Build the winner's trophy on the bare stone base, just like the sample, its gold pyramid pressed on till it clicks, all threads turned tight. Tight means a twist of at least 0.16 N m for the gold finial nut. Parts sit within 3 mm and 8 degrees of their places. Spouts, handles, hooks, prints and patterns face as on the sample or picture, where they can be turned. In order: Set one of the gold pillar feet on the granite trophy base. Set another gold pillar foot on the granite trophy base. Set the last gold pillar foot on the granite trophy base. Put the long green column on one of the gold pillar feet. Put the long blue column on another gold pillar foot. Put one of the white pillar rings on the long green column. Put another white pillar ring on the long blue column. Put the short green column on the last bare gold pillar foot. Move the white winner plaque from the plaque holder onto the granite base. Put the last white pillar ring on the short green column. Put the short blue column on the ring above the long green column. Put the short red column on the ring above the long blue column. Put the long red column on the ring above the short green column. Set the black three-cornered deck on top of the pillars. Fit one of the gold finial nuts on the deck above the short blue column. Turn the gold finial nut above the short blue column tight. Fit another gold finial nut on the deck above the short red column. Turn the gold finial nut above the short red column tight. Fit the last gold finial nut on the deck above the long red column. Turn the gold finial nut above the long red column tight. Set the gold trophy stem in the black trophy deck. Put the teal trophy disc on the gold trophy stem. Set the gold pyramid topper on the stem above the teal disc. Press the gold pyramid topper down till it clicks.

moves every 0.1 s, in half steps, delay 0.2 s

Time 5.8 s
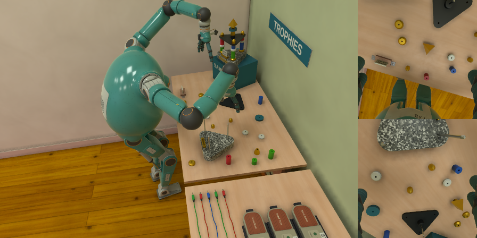C542 R535710503490598515408485537126t500425646i512574647m488574647e496668438 L520679591500600500537500407126t500575645i512426647m488426647e471626648

R517490514499480497500e519486515
R516488513498482495500e516486513
R515488510498482495500e516484516
R515486510497482496500e515480515
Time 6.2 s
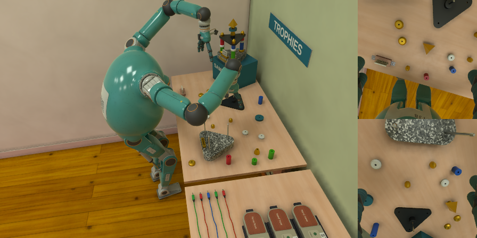C542 R539708507490599513403487522126t500425646i512574647m488574647e500665442 L520679591501600500537500407126t500575645i512426647m488426647e471626648

R516486509497482496500e513480514
R514486508497484496500e513484514
R513484505497484496500e511484513
R513482505498484495500e506478510
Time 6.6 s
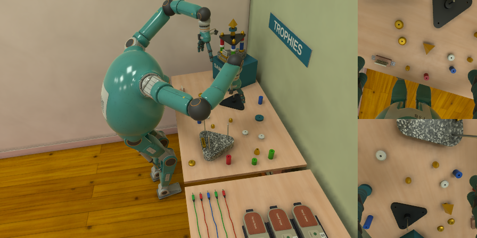C542 R542705509491599509401491509126t500425646i512574647m488574647e503662445 L520679591500600500537500407126t500575645i512426647m488426647e472626648

R513484505498486495500e506480510
R512484502497488496500e506482510
R512484500497488496500e504482509
R510482499497488496500e502480508
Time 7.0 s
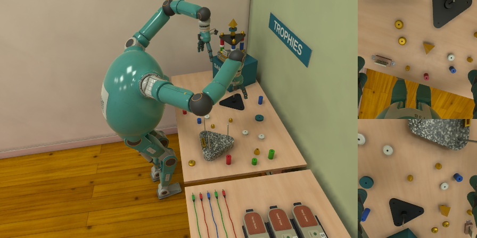C542 R545701510494600507400494498126t500425646i512574647m488574647e505657447 L520679591500600500537500407126t500575645i512426647m488426647e472626648

R510482499497490496500e500482504
R508484498497490496500e500484504
R507486499497490496500e500486504
R508486498497492496500e500488504
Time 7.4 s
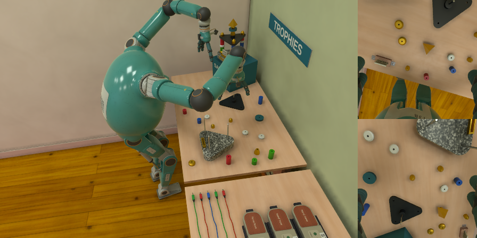C542 R548697509496600504401496489126t500425646i512574647m488574647e505653448 L520679591501600500537500407126t500575645i512426647m488426647e471626648

R506486497499492497500e498486504
R506486497498492499500e498486504
R506486497498494499500e498486504
R504490497498494499500e499492502
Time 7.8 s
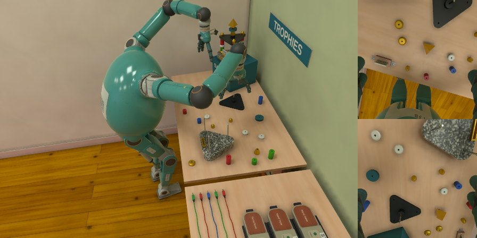C542 R549694508498600502402498483126t500425646i512574647m488574647e505650449 L520679591500600500537500407126t500575645i512426647m488426647e471626648

R504490497499494497500e497492501
R504492497499496497500e497492501
R502492496498498499500e497492501
R502494496498498499500
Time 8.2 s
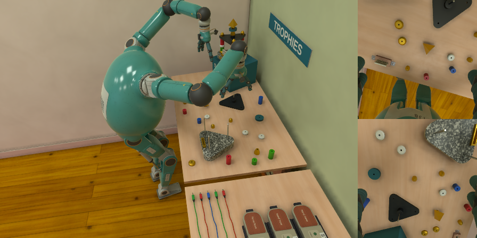C542 R551692508499600501402499478126t500425646i512574647m488574647e505648450 L520679591500600500537500407126t500575645i512426647m488426647e472626648

R502496496498496499500
hold
R501496498
hold
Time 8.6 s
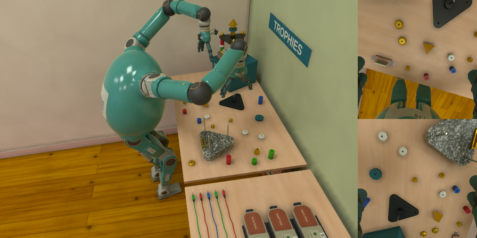C542 R551691507500600500403500476126t500425646i512574647m488574647e505648450 L520679591500600500537500407126t500575645i512426647m488426647e471626648

hold
hold
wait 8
L500504500t500499500i500501500m500501500
L502518505500498500500t500491500i500509500m500509500
